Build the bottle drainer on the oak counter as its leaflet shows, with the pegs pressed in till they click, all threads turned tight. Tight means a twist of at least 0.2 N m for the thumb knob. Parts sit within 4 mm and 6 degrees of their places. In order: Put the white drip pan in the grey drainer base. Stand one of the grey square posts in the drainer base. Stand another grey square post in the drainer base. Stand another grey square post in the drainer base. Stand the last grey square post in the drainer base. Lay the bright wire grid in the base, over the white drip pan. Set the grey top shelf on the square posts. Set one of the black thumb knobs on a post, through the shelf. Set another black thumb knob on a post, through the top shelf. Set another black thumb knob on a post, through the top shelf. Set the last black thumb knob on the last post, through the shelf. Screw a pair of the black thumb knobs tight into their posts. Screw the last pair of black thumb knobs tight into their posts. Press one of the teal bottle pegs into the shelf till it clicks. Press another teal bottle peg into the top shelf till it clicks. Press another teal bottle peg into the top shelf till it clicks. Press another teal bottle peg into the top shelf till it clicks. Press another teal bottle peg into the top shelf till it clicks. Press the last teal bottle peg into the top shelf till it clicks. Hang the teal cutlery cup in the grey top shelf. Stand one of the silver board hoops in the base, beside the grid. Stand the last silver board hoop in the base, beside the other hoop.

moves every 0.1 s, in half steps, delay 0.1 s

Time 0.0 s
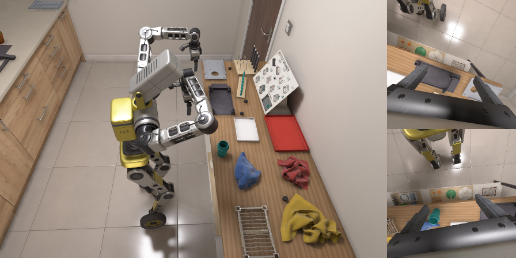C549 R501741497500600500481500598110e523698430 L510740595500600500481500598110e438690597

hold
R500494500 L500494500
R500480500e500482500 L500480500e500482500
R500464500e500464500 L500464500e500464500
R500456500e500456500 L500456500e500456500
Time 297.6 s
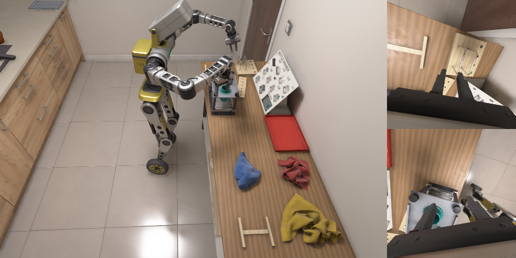C549 R553751540501600500416501446072e501707494 L593767685530595502595469509026e511714715

R460480406499468501500 L554542510501504482500
R462482404500468503500 L540530508501502487500
R462482404500468503500 L521514504500500492500
R462482407500468500500
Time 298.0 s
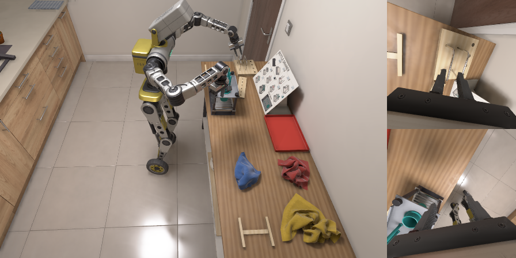C549 R543747517500600500433500425072e483708481 L604776687541591503591458507026e515717713

R462482410500470500500
R465482416499472501500
R473486433499478501500 L500500500
R481492454500484500500
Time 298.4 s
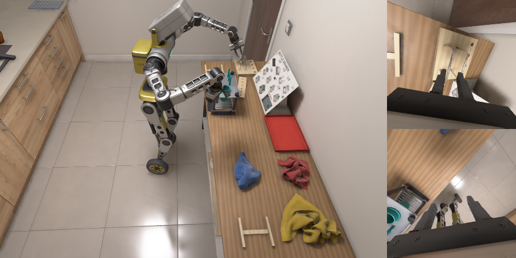C549 R537743500500600500448500414072e473710477 L604776687542591503590458507026e515717713

R490496476
hold
hold
hold
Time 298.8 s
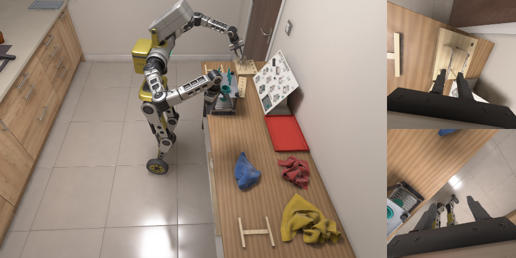C549 R535742496500600500453500412072e470711476 L604776687542591503590458507026e515717713

hold
L504514501
L511530503
R500500500500498500500 L514534503503502500500
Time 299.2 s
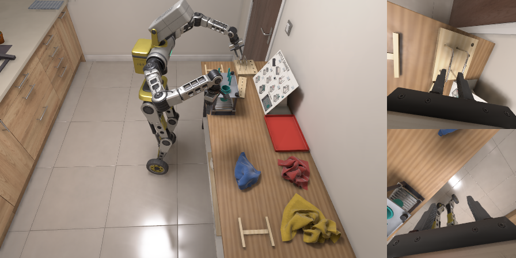C549 R535742496500600500453500412072e470711476 L605779687542591503590458507026e516718712

L513530501
R500500500 L511526500500500500500
L510522501
L507514501
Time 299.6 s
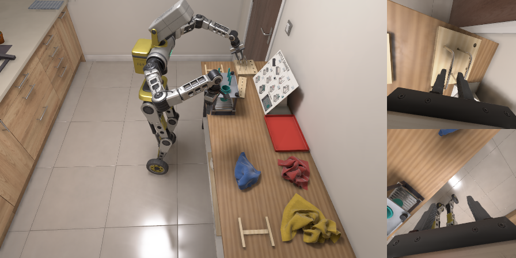C549 R535742496500600500453500412072e470711476 L608785687542591503591458506026e518720710

hold
hold
L500500500500500500474
hold
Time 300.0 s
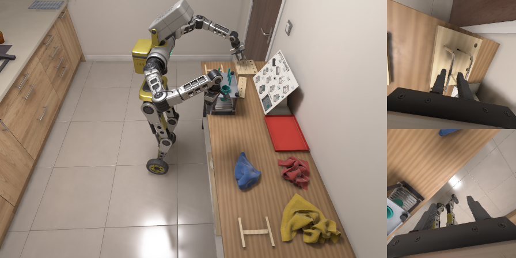C549 R535742496500600500453500412072e470711476 L608785687542591503591458506026e519721709

L500500500
hold
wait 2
L500478500
L497458497500502500500
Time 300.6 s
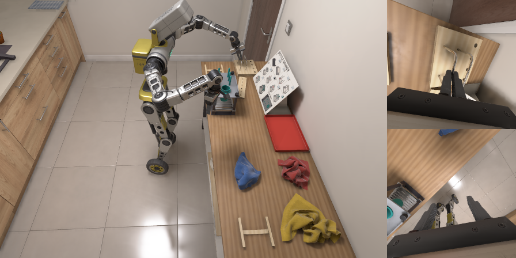C549 R535742496500600500453500412072e470711476 L608785687542591503591458506005e518720710

L488456483500512500500
L477466466500524500500
L461476443500540500500e481488517
L445484422500556500500e475490520
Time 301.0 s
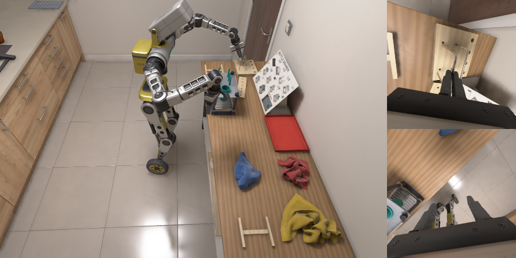C549 R535742496500600500453500412072e470711476 L606777683542591499591458498005e516718712

L438488412500562500500e482496516
L436492411499564501500e487502510
L436492408499566501500e492496506
L435494409499566501500
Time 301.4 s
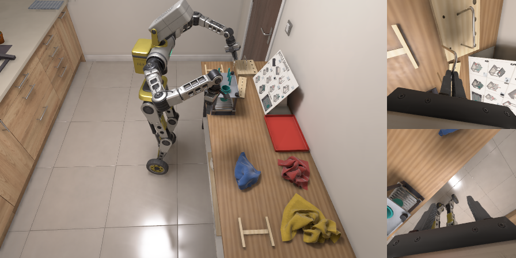C549 R535742496500600500453500412072e470711476 L591774663537591479579458455005e512717715

L435492409500566500500
L432494409500564500500
L431494411499564501500
L431496414499564501500
